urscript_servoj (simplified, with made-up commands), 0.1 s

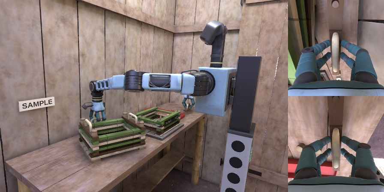R joints 90 99 -103 108 -93 78 2, 355 -486 55, -1 1 -100, -99 -13 1, 20, tips 19 -18 130, 19 18 131, -19 18 131, -19 -18 131. L joints 92 34 -108 49 -78 78 2, 612 321 67, 0 0 -100, 98 -20 0, 20, tips 19 17 131, 19 -19 131, -19 -19 131, -19 17 131. Torso joints 638. Base. Camera -173 1026 437, 54 -82 -19, -83 -56 4
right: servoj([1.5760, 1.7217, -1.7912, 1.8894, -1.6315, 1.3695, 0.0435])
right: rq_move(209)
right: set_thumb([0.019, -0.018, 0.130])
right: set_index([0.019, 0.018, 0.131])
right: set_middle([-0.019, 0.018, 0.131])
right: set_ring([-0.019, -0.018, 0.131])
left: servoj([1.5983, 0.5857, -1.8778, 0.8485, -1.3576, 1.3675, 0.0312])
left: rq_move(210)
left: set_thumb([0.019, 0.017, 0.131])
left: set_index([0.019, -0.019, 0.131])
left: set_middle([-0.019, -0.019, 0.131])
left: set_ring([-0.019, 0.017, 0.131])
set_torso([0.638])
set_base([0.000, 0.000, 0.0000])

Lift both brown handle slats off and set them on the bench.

right: servoj([1.5291, 1.7067, -1.8422, 1.8120, -1.6406, 1.2654, 0.1163])
right: rq_move(243)
right: set_thumb([0.019, -0.004, 0.125])
right: set_index([0.019, -0.005, 0.121])
right: set_middle([-0.019, -0.006, 0.120])
right: set_ring([-0.019, 0.004, 0.121])
left: servoj([1.5180, 0.5490, -1.8945, 0.7819, -1.3484, 1.2929, 0.1859])
left: rq_move(244)
left: set_thumb([0.019, 0.000, 0.124])
left: set_index([0.019, 0.005, 0.120])
left: set_middle([-0.019, 0.007, 0.120])
left: set_ring([-0.019, -0.006, 0.120])
set_base([0.000, 0.000, 0.0001])
